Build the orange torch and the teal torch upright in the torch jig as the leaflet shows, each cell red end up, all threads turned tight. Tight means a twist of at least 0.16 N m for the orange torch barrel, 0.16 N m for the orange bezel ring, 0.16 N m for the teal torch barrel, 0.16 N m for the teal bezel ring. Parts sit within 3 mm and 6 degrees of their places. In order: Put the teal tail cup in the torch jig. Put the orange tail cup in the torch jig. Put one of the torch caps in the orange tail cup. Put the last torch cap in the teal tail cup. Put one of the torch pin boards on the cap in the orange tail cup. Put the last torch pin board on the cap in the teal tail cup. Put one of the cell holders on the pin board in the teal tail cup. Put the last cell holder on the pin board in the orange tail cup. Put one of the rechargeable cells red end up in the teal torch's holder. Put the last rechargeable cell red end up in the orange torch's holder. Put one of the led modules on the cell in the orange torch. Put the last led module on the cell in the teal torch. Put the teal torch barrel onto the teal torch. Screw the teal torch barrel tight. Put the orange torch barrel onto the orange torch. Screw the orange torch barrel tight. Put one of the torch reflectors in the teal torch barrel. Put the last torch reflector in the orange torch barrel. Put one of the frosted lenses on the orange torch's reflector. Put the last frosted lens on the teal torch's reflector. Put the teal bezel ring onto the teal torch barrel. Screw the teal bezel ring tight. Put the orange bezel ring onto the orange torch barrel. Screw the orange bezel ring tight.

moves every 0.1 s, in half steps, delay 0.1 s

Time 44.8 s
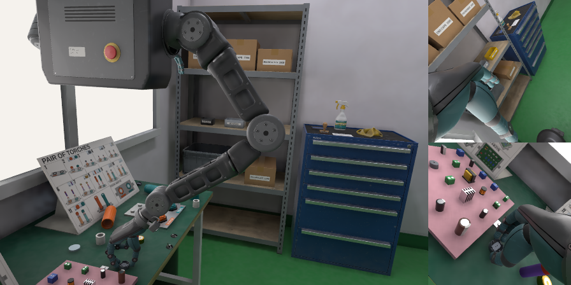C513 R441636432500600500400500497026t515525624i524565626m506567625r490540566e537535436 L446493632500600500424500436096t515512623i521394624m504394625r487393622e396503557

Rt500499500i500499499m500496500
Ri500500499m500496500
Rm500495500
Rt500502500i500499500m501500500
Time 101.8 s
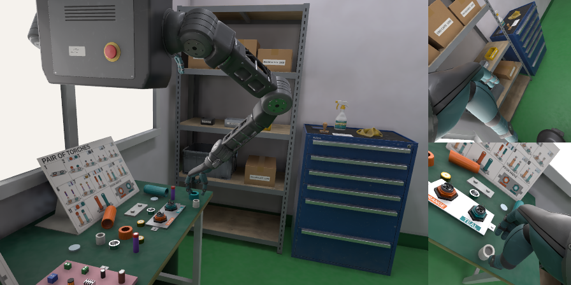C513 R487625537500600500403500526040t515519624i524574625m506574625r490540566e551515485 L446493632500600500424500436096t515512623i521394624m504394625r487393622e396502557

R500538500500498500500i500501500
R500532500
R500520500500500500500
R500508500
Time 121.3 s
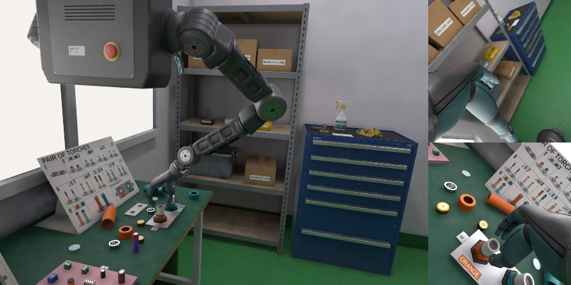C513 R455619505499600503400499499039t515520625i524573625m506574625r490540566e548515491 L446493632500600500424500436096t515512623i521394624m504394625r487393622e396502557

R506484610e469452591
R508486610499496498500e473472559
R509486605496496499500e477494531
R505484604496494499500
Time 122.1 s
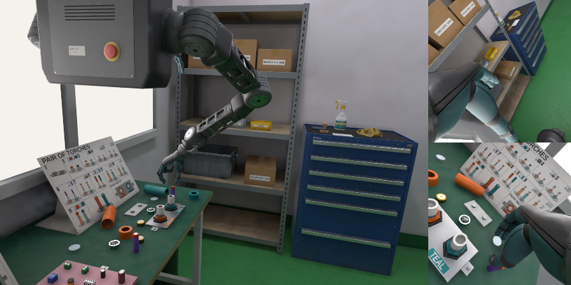C513 R458613548500600500400500492039t515520625i524573625m506574625r490540566e537511508 L446493632500600500424500436096t515512623i521394624m504394625r487393622e396502557

R504496537501498498500e483498516
Re493498508
R500500500
hold
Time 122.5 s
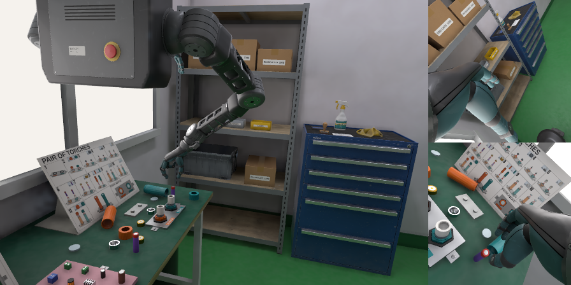C513 R458612554500600500400500491039t515520625i524573625m506574625r490540566e534511510 L446493632500600500424500436096t515512623i521394624m504394625r487393622e396502557

R500502500t500504500i500496500m500495500
R502522499t500505499i500499500m500498499
R503542497t500504500i500497500m500496500
R501550496t500505499m500498499
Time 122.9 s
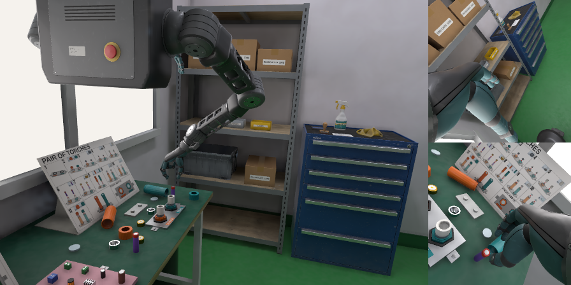C513 R459614554501600500400501491033t515524624i524571625m506571625r490540566e533513510 L446493632500600500424500436096t515512623i521394624m504394625r487393622e396502557

R501544498t499500500i500498500m500498500
R500538500t500504499i500498500m500498500r500500499
R502534501t500498500i500499500m500500501r500501500
R500522500
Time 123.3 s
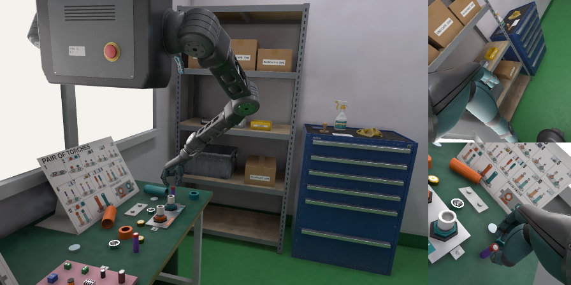C513 R459623554500600500400500491027t515527624i524569625m506569625r490540566e528519508 L446493632500600500424500436096t515512623i521394624m504394625r487393622e396502557

Rr500500501
hold
hold
Rt500504500i500496500m500494499
hold
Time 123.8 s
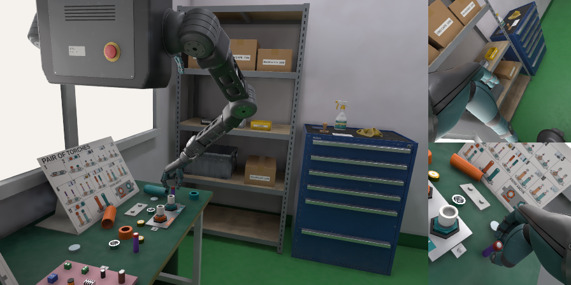C513 R459625554500600500400501491030t515524624i524569625m506569626r490540566e528520508 L446493632500600500424500436096t515512623i521394624m504394625r487393622e396502557

Ri500496500m500495500
Rt500503500i500496500m500496500
Rt500503500i500496500m500496500
Rt500503500i500496500m500495500
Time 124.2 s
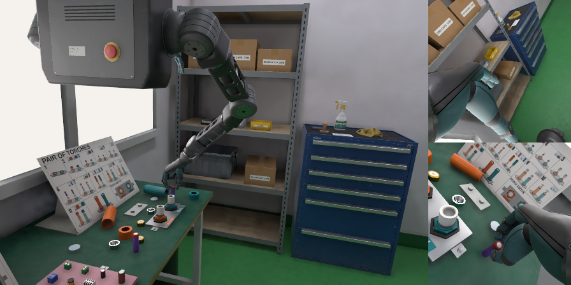C513 R459625554501600500400501491019t515529624i524563625m506562625r490540566e528520508 L446493632500600500424500436096t515512623i521394624m504394625r487393622e396502557

Rt500503500i500496500m500495500
Rt500503500i500496500m500495500
Rt500499500i500496500m500501500
Ri500495500m500501500
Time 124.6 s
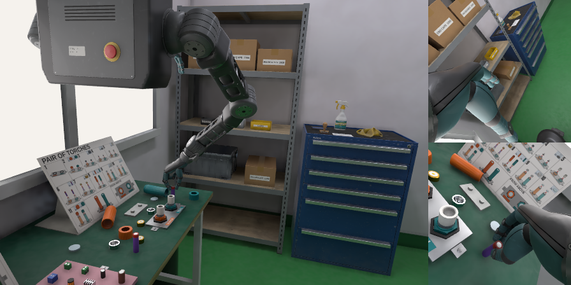C513 R459625554501600500400501491013t515530624i524559625m506558626r490540566e528520508 L446493632500600500424500436096t515512623i521394624m504394625r487393622e396502557

Rt500502500i500499500m500498500
Rt500508498i499499499m500495498r500500499
Rt501509498r500500497
Rt500509498i499498499m500496498
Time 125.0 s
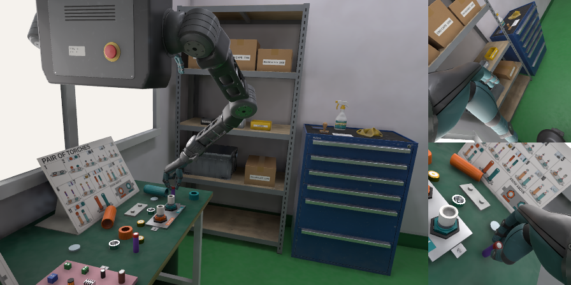C513 R459625554501600500400501491012t515531624i524558625m506558626r490540566e528520508 L446493632500600500424500436096t515512623i521394624m504394625r487393622e396502557

Ri500497499r500500497
Ri500496499m500495498r500500497
Rr500500497
Rt500508498r500500497
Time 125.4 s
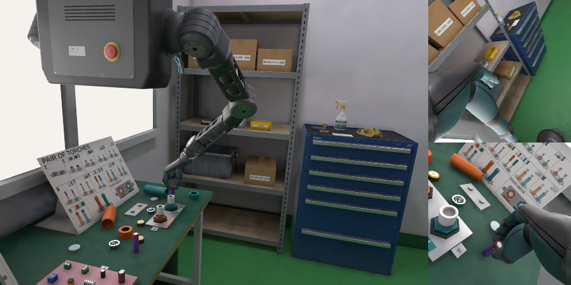C513 R459625554501600500400501491011t516532624i524558625m507558626r490540562e528520508 L446493632500600500424500436096t515512623i521394624m504394625r487393622e396502557

Rr500500497
R500498500
R501494498t500509498r500501497
R501472484500502500500e526474503
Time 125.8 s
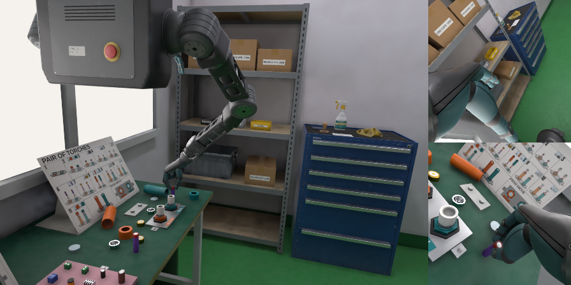C513 R459625554500600500400501491011t516532624i524557625m507558626r490540559e528520508 L446493632500600500424500436096t515512623i521394624m504394625r487393622e396502557

R502448463500504500500m499494498e550454500
R506436437500506500500t500509497r500501499e567442490
R506436416498508499500t500511497i499495498m499493497e570438483
R504436406498508501500r500502499e563436483
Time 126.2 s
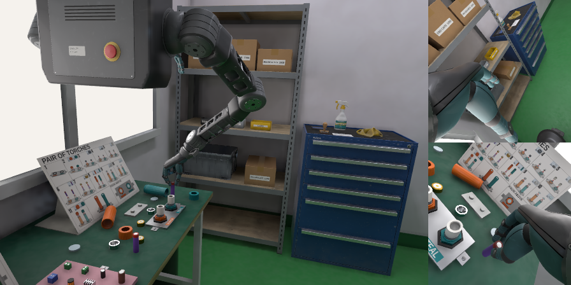C513 R459615544501600501400501494011t516532624i524557625m506558626r490542556e540509507 L446493632500600500424500436096t515512623i521394624m504394625r487393622e396502557

R505440412499508502500e553440482
R504466430
R501494454498504499500
R498506477
